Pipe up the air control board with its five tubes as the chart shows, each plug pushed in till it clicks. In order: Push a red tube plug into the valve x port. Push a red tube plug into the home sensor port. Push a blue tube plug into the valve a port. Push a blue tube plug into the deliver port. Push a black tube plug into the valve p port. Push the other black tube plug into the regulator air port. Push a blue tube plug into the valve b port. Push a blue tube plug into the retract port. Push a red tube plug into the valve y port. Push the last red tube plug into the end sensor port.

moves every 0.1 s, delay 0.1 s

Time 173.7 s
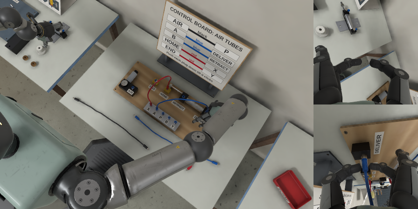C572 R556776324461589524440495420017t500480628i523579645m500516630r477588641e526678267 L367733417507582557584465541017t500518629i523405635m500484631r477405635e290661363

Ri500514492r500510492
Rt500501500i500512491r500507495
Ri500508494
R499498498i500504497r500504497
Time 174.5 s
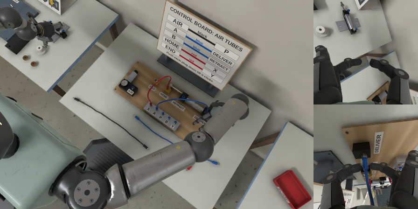C572 R558772322461589524440495420017t500482629i523600632m500516630r477599632e527675265 L367733417507582557584465541017t500518629i523405635m500484631r477405635e290661363

R497472478499500499500i500503497
R486470470498499498500
R477470467496499496500
R470471467494500494500
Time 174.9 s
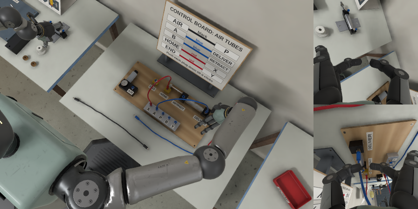C572 R556761313464591522440495420017t500482629i523599632m500516630r477599632e534666243 L367733417507582557584465541017t500518629i523405635m500484631r477405635e290661363

R460479470492500492500
R451488474491499491500i500504496
R443497479491499491500r500504496
R439503482490499491500e499495493
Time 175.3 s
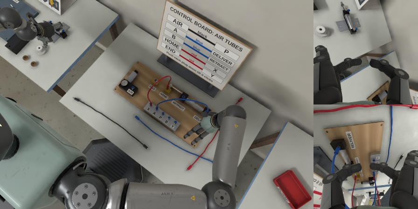C572 R538754301476597511439494421017t500482629i523600632m500516630r477599632e534663225 L367733417507582557584465541017t500518629i523405635m500484631r477405635e290661363

R438509486490499490500e501491512
R438512489490500490500e502492528
R438514491491500490500e500492543 Le502500501
R437515491491500490500e496489560 Le501500502
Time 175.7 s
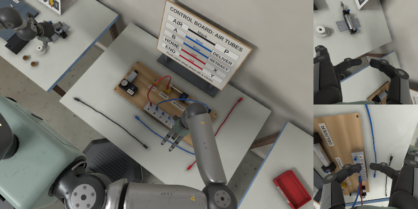C572 R511758295492600496438492422017t500482629i523600632m500516630r477599632e535659235 L367733417507582557584465541017t500518629i523405635m500484631r477405635e290661363

R438513492491500490500e489488574
R437511492490500489500e478491589
R438507492490501489500e467502590
R437503492491501490500e456509586
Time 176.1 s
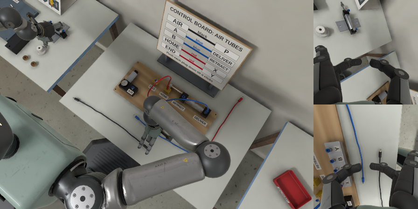C572 R482764291510598481437491423017t500482629i523600632m500516630r477599632e526656270 L367733418507582557584465541017t500518629i523405635m500484631r477405635e290661363

R437497493492500491500e443498583
R441491494493500491500e433483576
R449488494494500493500e437479557
R457487495e449477535
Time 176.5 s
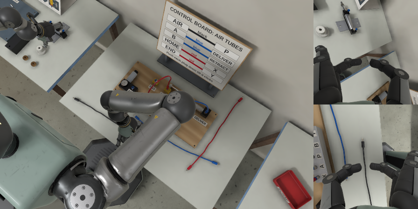C572 R457761288523593470436491424017t500482629i523600632m500516630r477599632e499652302 L366733418507582557584465541017t500518629i523405635m500484631r477405635e290661363

R469490496499500500500e462477521
R480493496e475484512
R489496498
hold
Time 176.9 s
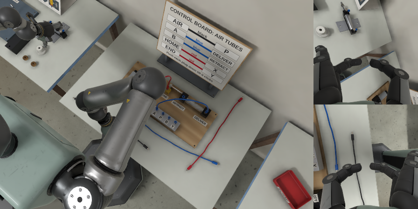C572 R447758287524592469436491424017t500482629i523600632m500516630r477599632e487645308 L366733417507582557584465541017t500518629i523405635m500484631r477405635e291661363

hold
hold
hold
R500499498
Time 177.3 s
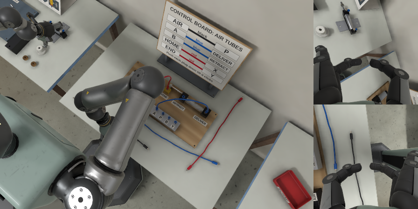C572 R447757287523592469436491424017t500482629i523600632m500516630r477599632e488645308 L366733417507582557584465541017t500518629i523405635m500484631r477405635e291661363

B501498500
B504490500
B508476499
B513462498
B517453498
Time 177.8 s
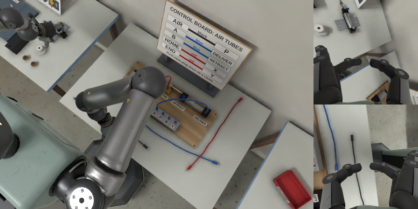C572 R452757286524592469436491424017t500482629i523600632m500516630r477599632e498645305 L372734416508582556584464541017t500518629i523405635m500484631r477405635e301661361

B520448498
B519447498
B517453498
B513464498
